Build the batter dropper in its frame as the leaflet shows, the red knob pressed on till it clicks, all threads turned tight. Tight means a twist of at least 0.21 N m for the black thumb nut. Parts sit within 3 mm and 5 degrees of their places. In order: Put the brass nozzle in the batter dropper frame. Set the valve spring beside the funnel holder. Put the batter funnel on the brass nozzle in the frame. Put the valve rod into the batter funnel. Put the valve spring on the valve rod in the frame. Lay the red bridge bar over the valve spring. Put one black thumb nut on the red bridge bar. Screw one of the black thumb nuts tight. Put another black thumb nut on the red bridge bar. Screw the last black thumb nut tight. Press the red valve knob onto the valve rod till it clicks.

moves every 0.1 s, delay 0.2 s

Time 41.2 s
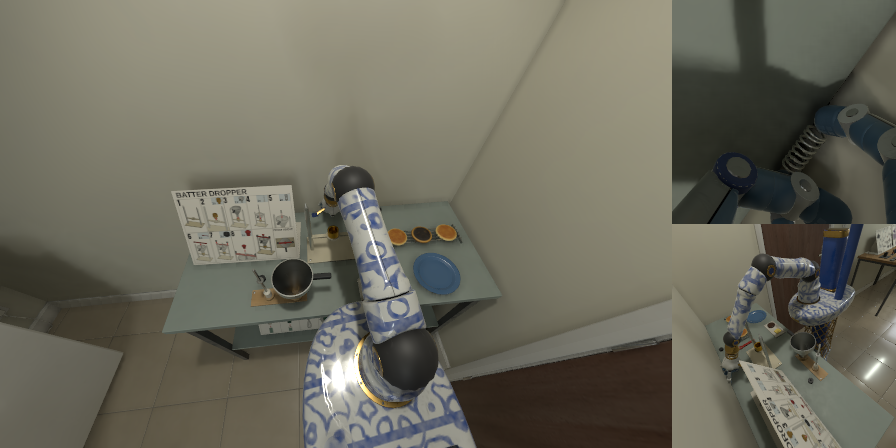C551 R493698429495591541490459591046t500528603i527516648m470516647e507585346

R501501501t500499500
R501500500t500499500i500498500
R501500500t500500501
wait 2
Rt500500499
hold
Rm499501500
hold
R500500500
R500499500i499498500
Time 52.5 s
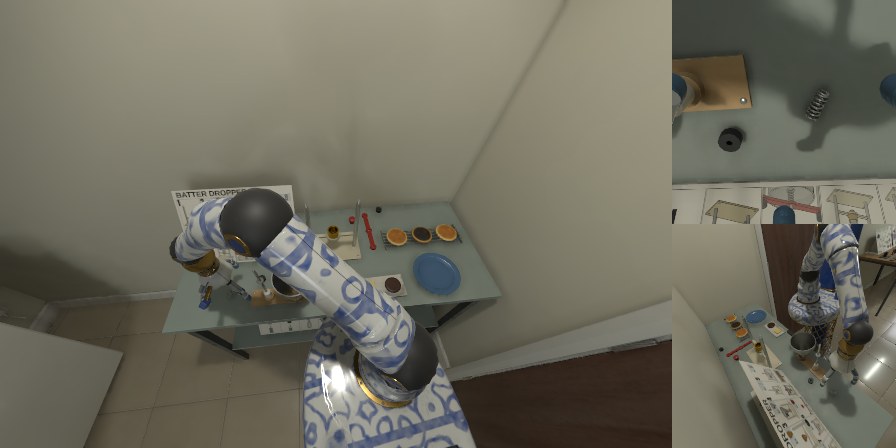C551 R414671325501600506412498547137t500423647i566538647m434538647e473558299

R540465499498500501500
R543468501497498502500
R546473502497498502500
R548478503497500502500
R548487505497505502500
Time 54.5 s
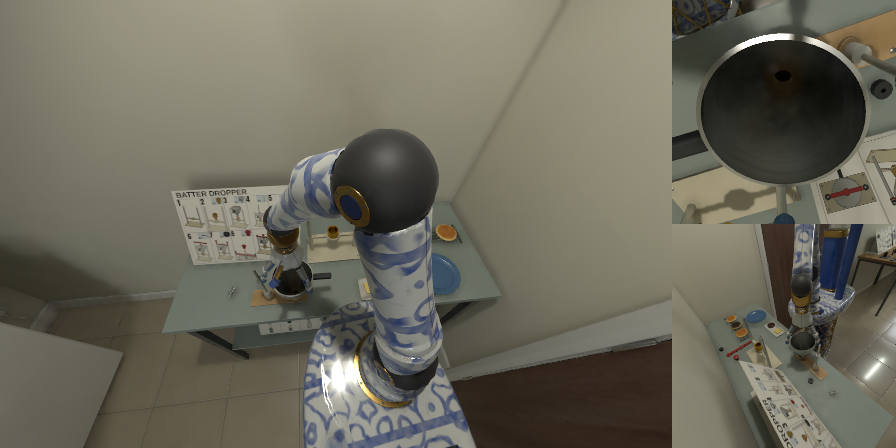C551 R464657329494600500426496567142t500418646i571541646m429541646e509535291

R500515500
R500512500
R501507500
hold
hold
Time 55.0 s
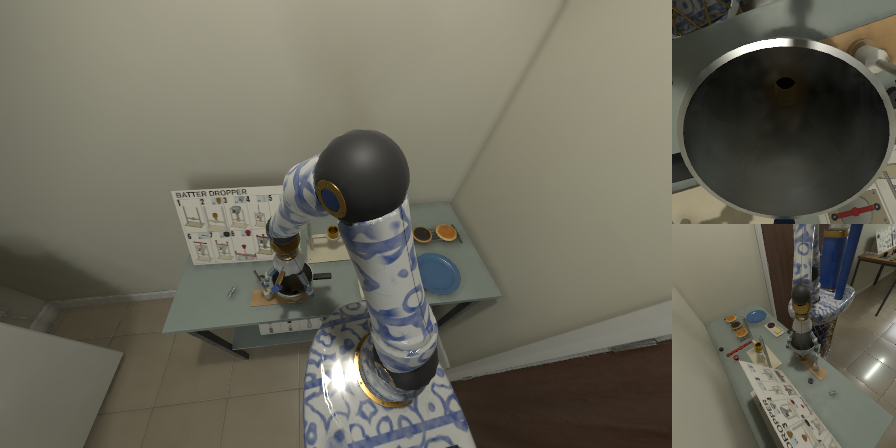C551 R465665329495600500426497567142t500418646i571541646m429541646e504538296

hold
Rt500506500i494497500m505497500
Rt500512500i490494500m510494500
Rt500512500i490494500m510494500
Rt500509500i491494500m510494500
Rt500506500i496497500m504497500
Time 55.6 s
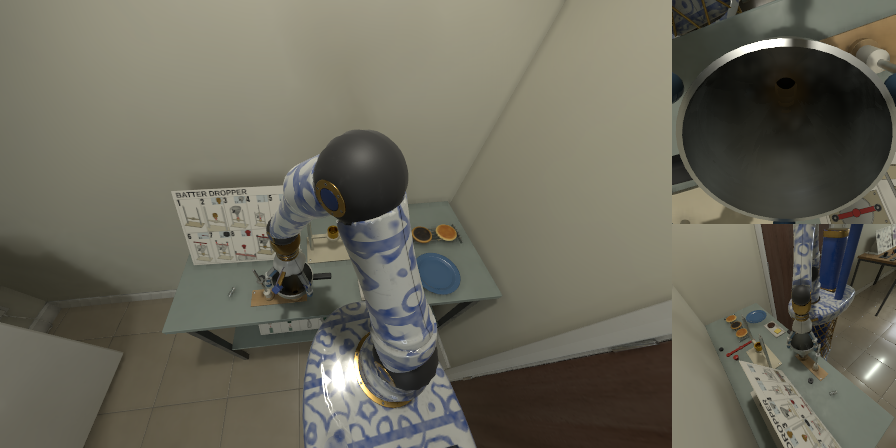C551 R465665329495600500426497567130t500427647i563536647m437537647e504538297

Rt500500502i492496502m507496502
Rt500512503i477488502m522487502
Rt500524503i464480499m536479499
R500495500t500528502i462479498m539479498
R500488500
R501479500
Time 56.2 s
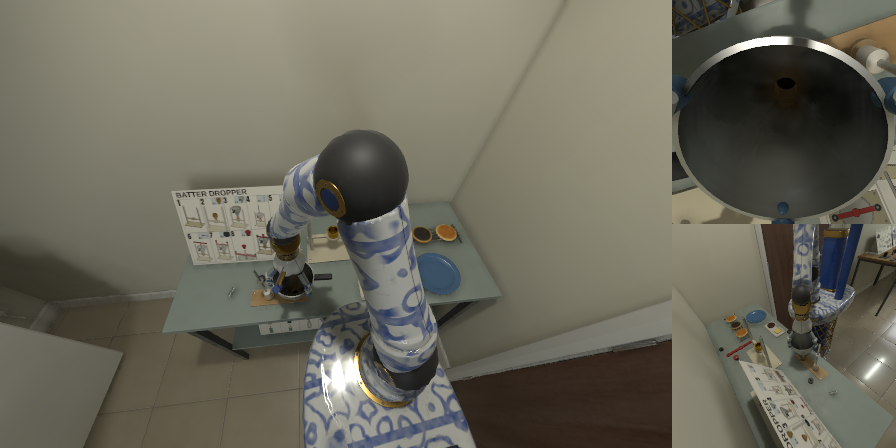C551 R465665329495600500426497567121t500430648i559533647m441533647e504538297

R502473500m538479497
R502469502500501500500
R503466504499504500500
R508463510499510500500
R515460519499518500500
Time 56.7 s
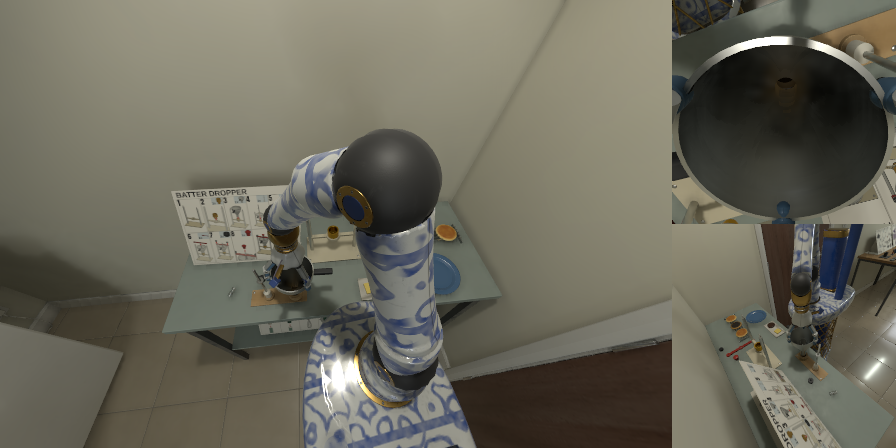C551 R465654329495600500426496567120t500430648i558533647m441534647e510534290

R521460527498525500500
R524462531498529499500
R525466534498532498500t500527501i463479497m538478497
R527469536499534497500
R528473538499535497500
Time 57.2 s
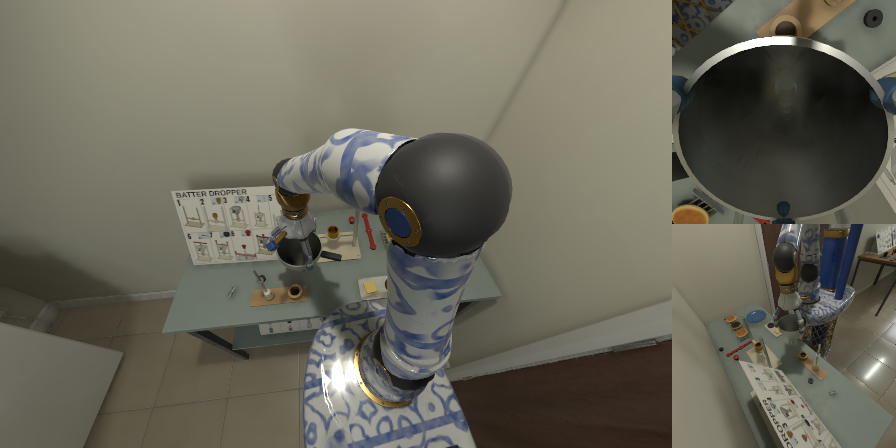C551 R474633340495600499455498589120t500430648i558533647m441534647e518531283

R528476540499537497500
R527483543500539498500
R526492546500540498500
R522505543500537499500i463478497m537477497e487511529
R516519537500531499500
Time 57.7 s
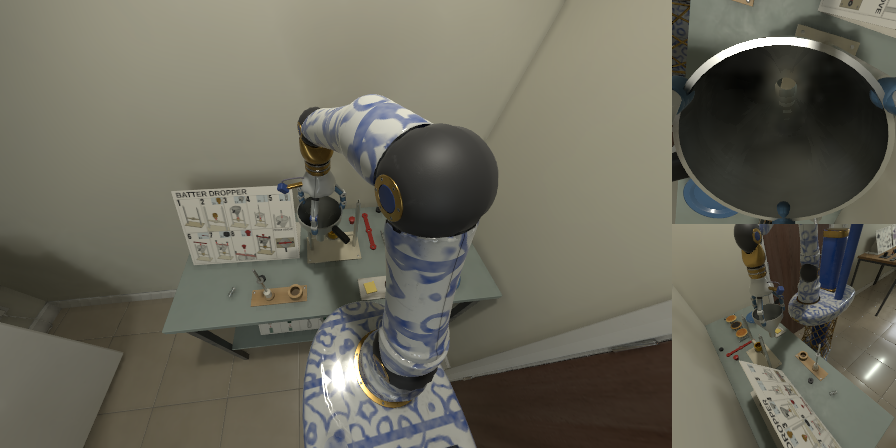C551 R488619361498600500522501598120t500430648i558533647m441534647e518533289

R509524526501522499500
R505522514501512500500
R502515505501505500500
hold
hold
